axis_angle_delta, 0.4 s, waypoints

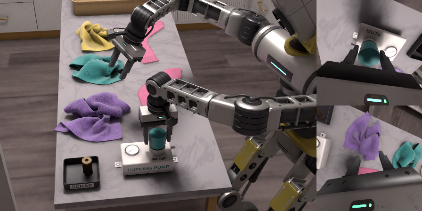R 494 -344 1015, 39 -10 -91, 23 -95 21, 54. L 470 -80 915, 0 0 -100, 97 -24 0, 60. Base. Camera 948 860 1902, -35 -69 -63, -90 43 2

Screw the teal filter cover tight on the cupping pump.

left position: -0.1 0.0 0.0; rotation: 0.02 0.05 -1.00 2.0; gripper: 4.1
base: 0.0 0.0 0.0
